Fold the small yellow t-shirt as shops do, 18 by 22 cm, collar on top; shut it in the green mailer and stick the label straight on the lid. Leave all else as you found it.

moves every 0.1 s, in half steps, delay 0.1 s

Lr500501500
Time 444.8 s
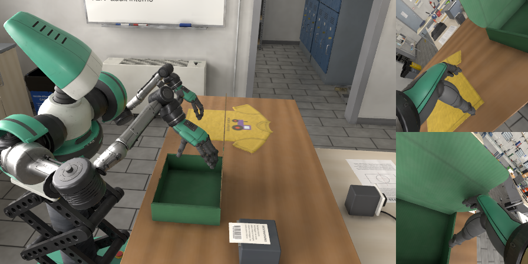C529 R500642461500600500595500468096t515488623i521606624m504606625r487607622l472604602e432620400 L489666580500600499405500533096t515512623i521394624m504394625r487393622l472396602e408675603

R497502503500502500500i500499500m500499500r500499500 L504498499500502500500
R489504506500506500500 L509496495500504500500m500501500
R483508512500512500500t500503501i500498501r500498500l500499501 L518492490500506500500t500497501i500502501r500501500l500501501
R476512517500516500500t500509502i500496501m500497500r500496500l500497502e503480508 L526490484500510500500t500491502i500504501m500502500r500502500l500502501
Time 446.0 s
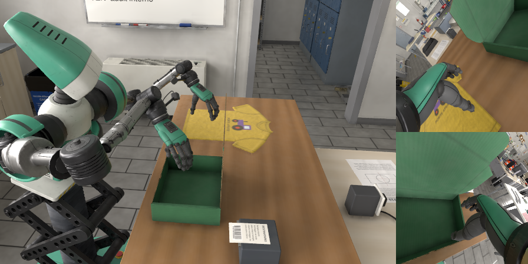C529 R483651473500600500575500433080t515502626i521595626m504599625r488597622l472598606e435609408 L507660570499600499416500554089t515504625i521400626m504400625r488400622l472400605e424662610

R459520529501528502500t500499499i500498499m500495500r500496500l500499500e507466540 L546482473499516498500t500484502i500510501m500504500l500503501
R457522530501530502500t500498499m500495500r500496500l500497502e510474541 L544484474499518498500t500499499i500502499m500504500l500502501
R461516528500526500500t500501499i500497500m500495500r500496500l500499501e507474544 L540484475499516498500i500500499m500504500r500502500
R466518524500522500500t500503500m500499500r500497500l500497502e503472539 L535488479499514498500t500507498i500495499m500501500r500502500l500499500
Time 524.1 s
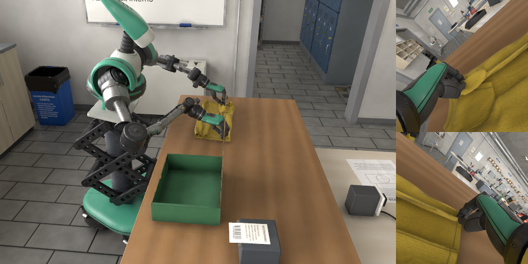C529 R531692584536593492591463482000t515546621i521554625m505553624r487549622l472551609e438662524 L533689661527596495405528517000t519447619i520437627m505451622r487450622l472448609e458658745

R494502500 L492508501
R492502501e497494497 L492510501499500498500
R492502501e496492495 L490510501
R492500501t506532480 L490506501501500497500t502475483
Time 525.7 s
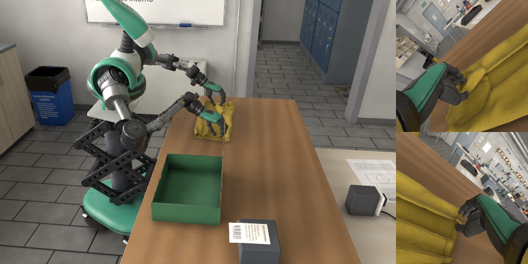C529 R526689584524597495595476482024t515527624i521566625m504567625r487567622l472569609e438659523 L527688662519598496404520519025t515473624i521433625m504433625r487432622l472431609e458656746

R496442489503492516500t500493500i500507500m500507500r500506500l500506500 L501446508503512514500t500507500i500493500m500493500r500494500l500493500
R493442486501492515500t500498500i500502500m500501500r500501500l500501500 L501446510503514514500t500502500i500498500m500498500r500498500l500498500
R491446480500488513500t500494500i500507500m500507500r500506500l500506500 L503450516504520511500t500506500i500494500m500495500r500495500l500494500
R490450476500482511500t500498500i500501500m500501500r500502500l500502500 L505454520503526508500t500502500i500498500m500499500r500498500l501498500
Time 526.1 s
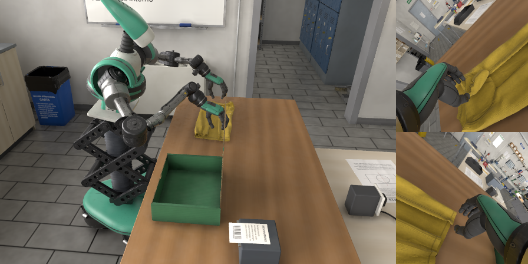C529 R525678582514599498598486487034t515522624i521572625m504571625r487572622l472574609e440654521 L527678664510599497405510528036t515478624i521427625m504427625r487427622l472425609e460651747

R487450469501478510500t500495500i500504500m500505500r500505500l500505500 L509456526502528506500t500504500i500497500m500497500r500497500l501497500
R483452464501478510500t500498500i500501500m500501500r500502500l500502500 L511456532502528506500
R482454455500480511500t500497500i500503500m500503500r500503500l500503500 L513458538505528507500i500498500m500498500r500498500l500498500
R481456452499480509500 L516460539503528508500t500502500m500498500r500498500
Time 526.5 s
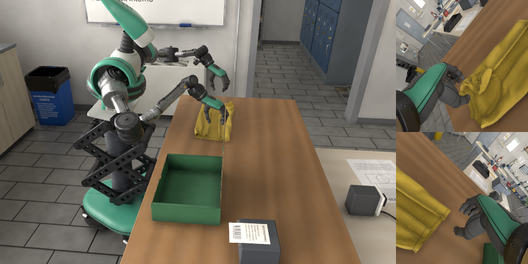C529 R521668575507600500600493502042t514518624i521575625m504575625r487576622l472578609e436647517 L529669670505600498412505547043t515482624i521424625m504424625r487424622l473422609e459645750

R481460452501482508500 L516464541502526506500
R482466455501484508500 L515470537501522504500
R486474465500488506500 L512478528503516503500
R491482474499492504500 L509486520501512504500
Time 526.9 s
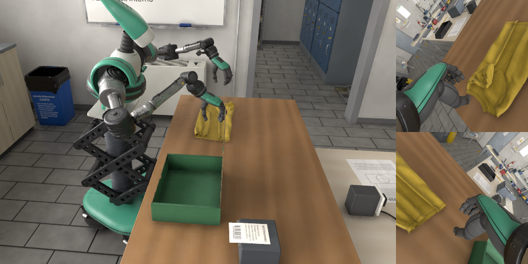C529 R517660566501600500599499515045t514517624i521577625m504577625r487577622l472579609e430640513 L532662678501600499421501561046t514483624i521423625m504423625r487422622l473421609e458642751

R495492485 L504492511
R498496494 L501496504500502500500
hold
hold
L500500500
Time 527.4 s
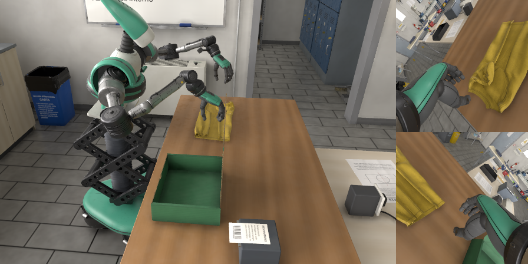C529 R517658563500600500599500517045t514517624i521577625m504577625r487577622l472579609e427638512 L533661679500600500424500565046t514484624i521423625m504423625r487422622l473421609e459641751

B505500500
B514500500
B524500501
B529500501
B531500501
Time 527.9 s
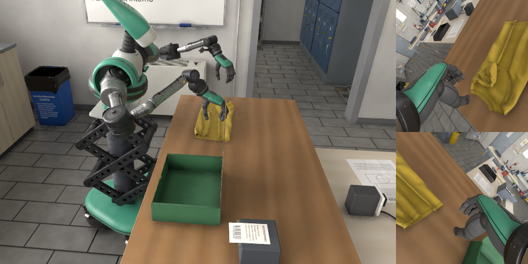C529 R521658563500600500599500517045t514517624i521577625m504577625r487577622l472579609e432638511 L537660679501600500424501564046t515484624i521423625m504423625r487422622l473421609e463641751

B529500500
B522500501
B512500501
hold
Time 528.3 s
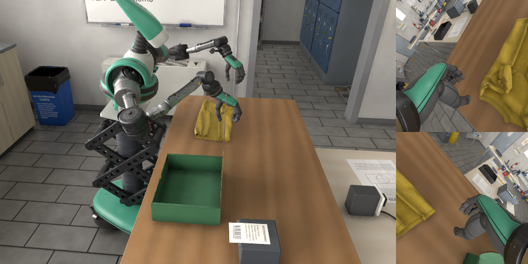C529 R534659562500600500599500517045t514517624i521577625m504577625r487577622l472579609e444638510 L550661678500600500423500564046t514484624i521423625m504423625r487422622l473421609e475641750

hold
hold
hold
hold
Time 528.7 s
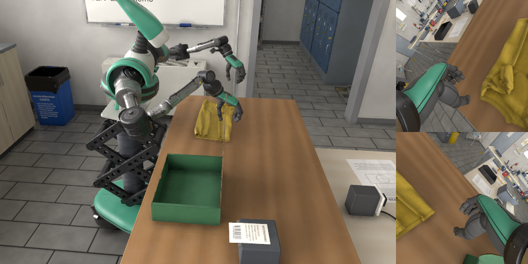C529 R534658562500600500598500517045t514517624i521577625m504577625r487577622l472579609e445638510 L550660678500600500423500564046t515484624i521423625m504423625r487422622l473421609e476641750

hold
hold
hold
R497500510500496500500 L498500501500504500500
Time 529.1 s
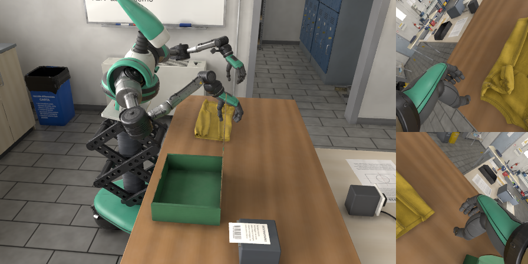C529 R534658562500600500598500517045t514517624i521577625m504577625r487577622l472579609e445638510 L551661678500600500423500564046t515484624i521423625m504423625r487422622l473421609e476641750

R495500523500492500500 L500502500500508500500
R490502539500488500500 L501504502500512500500
R488500551500484500500 L498504501500516500500t501499500m500501500r500501500
R486502562500478500500 L499506503500522500500
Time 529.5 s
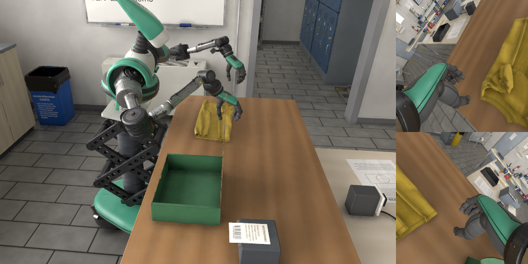C529 R533658566500600500598500522045t514517624i521577625m504577625r487577622l472579609e447639511 L551661679500600500427500568046t514484624i521423625m504423625r487422622l473421609e476642750

R484502571500476500500t501500500i500499500m500499500r500499500l500499500 L499508503500526500500l500501500
R484506575500474500500 L499510503500526500500i500501500
R484506575500474500500t500501500 L497508503500526500500i500500501
R484504575502474499500t500501500 L496508501500526500500i500501500
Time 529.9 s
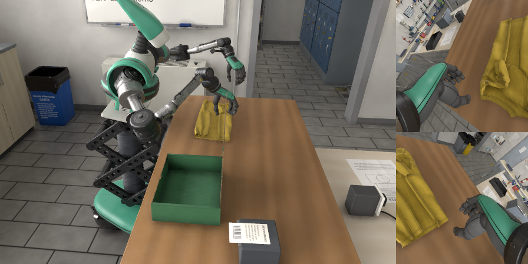C529 R530659580500600500593500538044t515517624i521576625m504576625r487577622l472579609e453643514 L550663679500600500439500579044t515483624i521423625m504424625r487423622l473421609e476643749

R485504577502474499500 L499508503500526500500t500499500r500501500
R485506577501474502500 L499510503500526500500m500501500
R486508577501474502500t500501500r500499500l500499500 L499510503500526500500t499500500m501500500l500501500
R486508575502474499500i500499500m500499500 L498510501500528500500t500496500i500503500m500501500
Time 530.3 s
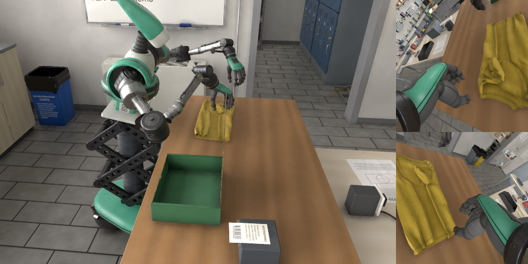C529 R527660596500600500584500555043t515518624i521576625m504576625r487577622l472579609e462647520 L550665680500600500455500589043t515482624i521424625m504424625r487424622l473421609e477644748

R486508575502474499500 L498510501500528500500t500499500i500501500m500501500r500501500
R486506575500474500500e542508536 L496510501500526500500t500496500i500502500
R488508576500474500500t500501500l500499500 L496510501500526500500t499500500l500501500
R488508576502474499500i500499500m500499500 L499510503500526500500t500501500i500499500
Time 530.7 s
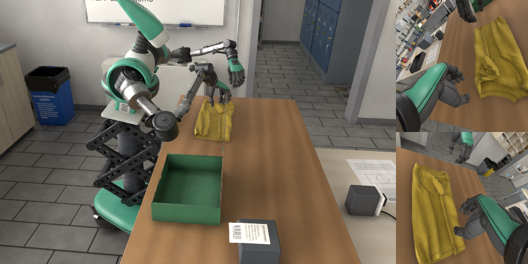C529 R524662612500600500572500569042t515518624i521575625m504575625r487576622l472578609e471650527 L550667680501600500473501596040t515480624i521426625m504425625r487424622l472422609e479645746

R488510576502474499500r500499500 L499510503501524502500t500501500i500499500m500501500
R488510576500476500500 L498510501501520502500
R488508576500478500500t500501500 L498510501500516500500r500501500
R489508578502478499500 L498510501500512500500i500501500
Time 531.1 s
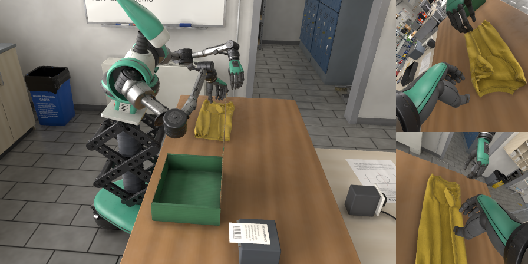C529 R522664628500600500558500581040t515519624i521574625m504574625r487575622l472577609e480653537 L549669680500600500490500599040t515480624i521426625m504426625r487425622l472423609e482647744

R489510578502478499500r500499500l500499500 L496510501500508500500
R491510577500480500500i500499500m500499500 L496510501500508500500
R492510579500480500500t500501500m501500500 L496510501500508500500l500501500
R492512579502480499500m500499500 L498512501500508500500t500499500m500501500
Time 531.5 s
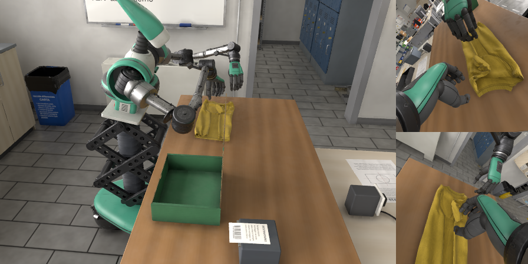C529 R520666644500600500545500589039t515520624i521574625m504574625r487574622l472576609e487654549 L549671680500600500497500600039t515480624i521426625m504426625r487426622l472423609e482648743

R492514579502480499500r500499500 L498512501500508500500m501500500r500501500
R491516577502480499500i500499500 L498514501500508500500t501495500i500502500m500501500
R492516575502480499500t500501500l501499500 L496514501500508500500t500499500i500501500
R493518572502480499500m500499500 L496516501500508500500
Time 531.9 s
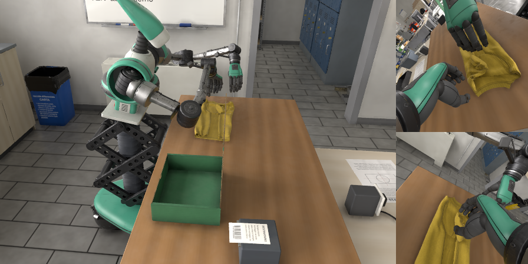C529 R518669661500600500531500595038t515520625i521573625m504573625r487573622l472576609e492654562 L549674681500600499503501600038t515479624i521427625m504426625r487426622l472424609e482648742

R493522570500480500500m501500500r500499500l500498500 L496516501500508500500m500501500l500501500
R495526565500482500500t500505499i500498500m500499500l500499500 L497520499
R496532561502484499500t500501500i501500500m500500501r500499500l500499500 L497522499500504500500r500501500l500501500
R497536552502488499500t500505499i500498500m500499500l500499500 L498524501l500501500
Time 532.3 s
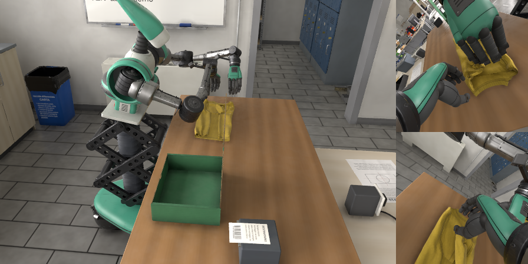C529 R517674675499600500518501598036t515522624i521572625m504573625r487573622l472574609e494654575 L548678681500600499508501600036t515479624i521428625m504427625r487426622l472425609e482650742

R497538541502490499500t500499500i500499500m500498500r500499500e498504530 L498522501
R498532530502492499500e500498519 L498518501
R498524520e501494510 L497512499
R499512509 L497508499
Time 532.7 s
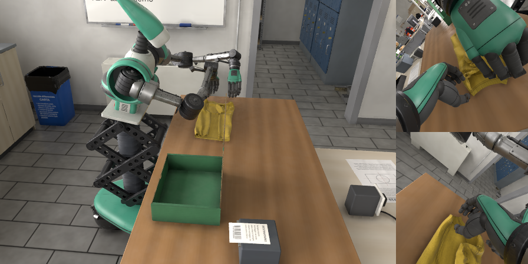C529 R517681684499600500510500600032t515524624i521571625m504571625r487572622l472574609e493655582 L548682681500600499509501600036t515479624i521428625m504428625r487427622l472425609e481651742

R499504503
hold
hold
R500498500
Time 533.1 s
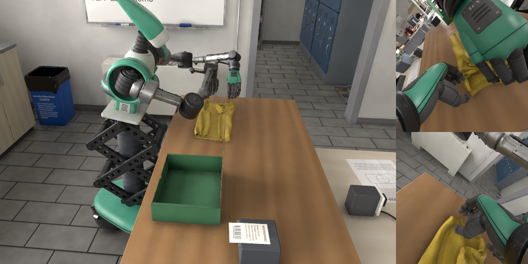C529 R517683686500600501509499600033t515523624i521571625m504571625r487571622l472574609e493655583 L547684681500600499509501600036t515479624i521428625m504428625r487427622l472425609e481651742

hold
L500498500
R500498500
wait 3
R500502500 L500504500t500497500i500501500
R503506501 L499508503497500499500t500493499i500503500m500502500
R503514503 L499516503494500500500t500498500i500501500m500501500
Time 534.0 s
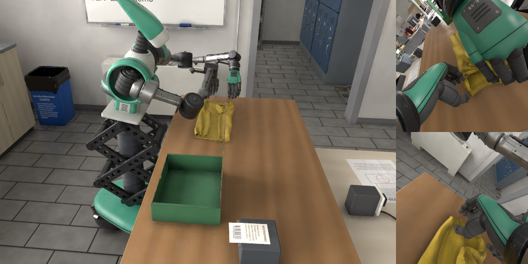C529 R517683686500600501509499600033t515523624i521571625m504571625r487571622l472574609e493655583 L547684681500600499509501600035t515478624i521428625m504428625r487427622l472425609e481651742

R504518505502500499500t500499500 L499518503492500501500t500501500m500500501r500501500l500501500
R505522507t500500501 L499526503490500501500m500500501
R506526506504500499500e499502498 L499528504489500500500m500501500e488506508
R506524506t500501500e501500497 L498528505490500501500m500501499
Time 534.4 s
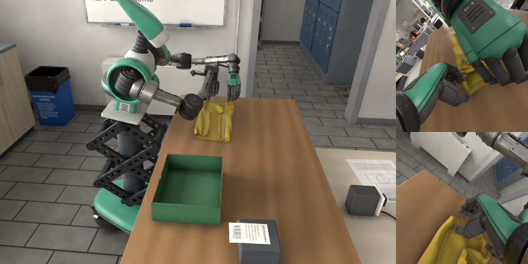C529 R518687687500600502509498600033t515522624i521571625m504571625r487571622l472574609e493656583 L547688681500600493509507599033t515477624i521429625m504428626r487428622l472426609e479653743

R506520504 L499522504490500501500
R504514505503500501500 L499516503492500501500
R503510503 L498512501
R501504502 L498506501498500501500
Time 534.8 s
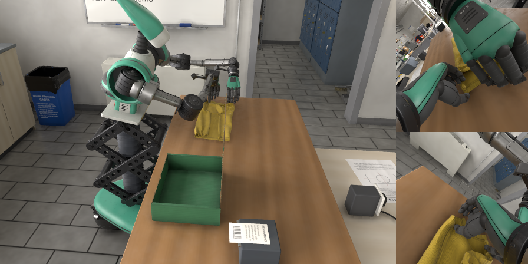C529 R519692688500600503509497599032t515523624i521571625m504571625r487571622l472574609e493657583 L547693682499599486509514599033t515477624i521429625m504429625r487428622l472426609e477655744

hold
L500500500
hold
R500500500
R500502500 L500502500
R500504500 L500504500
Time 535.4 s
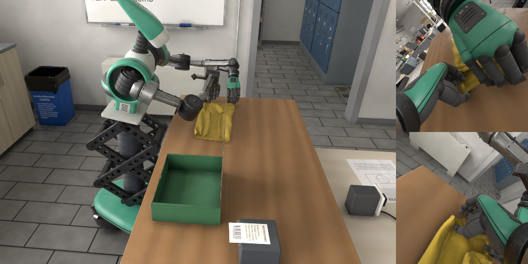C529 R519692688500600504509496599032t515523624i521571625m504571625r487571622l472574609e492657583 L547693682498599486509514599033t515477624i521429625m504429625r487428622l472426609e477655743

hold
hold
hold
R500502500 L500502500
R500506500 L500506500
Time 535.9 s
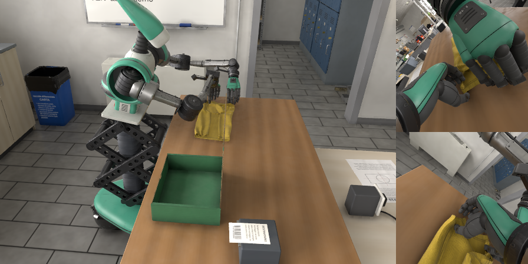C529 R519693688500600504509496599032t515523624i521571625m504571625r487571622l472574609e492658583 L547694682499599486509514599033t515477624i521429625m504429625r487428622l472426609e477655743

hold
hold
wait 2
R499502498 L499502498
R499506498 L499504498
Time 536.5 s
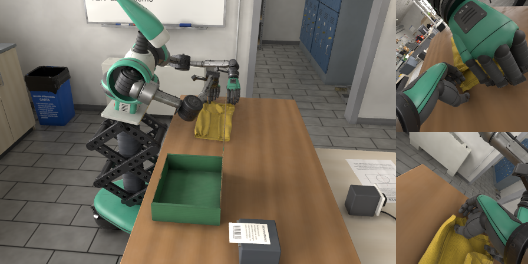C529 R519693688500600504509496599032t515523624i521571625m504571625r487571622l472574609e492658584 L547695682499599486509514599033t515477624i521429625m504429625r487428622l472426609e477656743

Rt499499500 L498504501
hold
L500504500
Rt500498501
R500502500t500500501i500498500m500498500r500498500l500498500 L500504500500500500500t501499500i500502500m500501500r500502500l500502500
R501504502494500500500t501504500i500497500r500494500l500493500e505486507 L499504498504500499500t501495500r500506500l500506500
